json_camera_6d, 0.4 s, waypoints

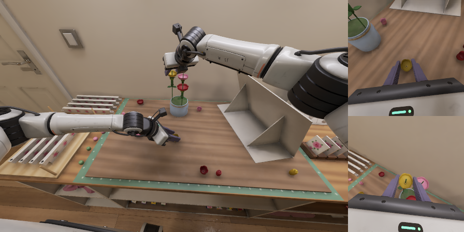R -10 -222 587, -26 -4 97, 94 -23 24, 47. L 4 101 584, 53 30 79, 57 57 -59, 39. Base. Camera 520, 0 -72 -69
{"right": {"position": [-0.010, -0.222, 0.587], "rotation": [-0.214, -0.972, -0.097, 0.943, -0.232, 0.240], "gripper": 0.047}, "left": {"position": [0.004, 0.101, 0.584], "rotation": [0.631, -0.765, -0.128, 0.569, 0.569, -0.594], "gripper": 0.039}, "base": [0.000, 0.000, 0.000]}

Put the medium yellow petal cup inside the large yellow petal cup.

{"right": {"position": [-0.010, -0.220, 0.589], "rotation": [-0.214, -0.972, -0.096, 0.943, -0.232, 0.241], "gripper": 0.063}, "left": {"position": [0.004, 0.101, 0.584], "rotation": [0.631, -0.765, -0.128, 0.569, 0.569, -0.594], "gripper": 0.031}, "base": [0.000, 0.000, 0.000]}
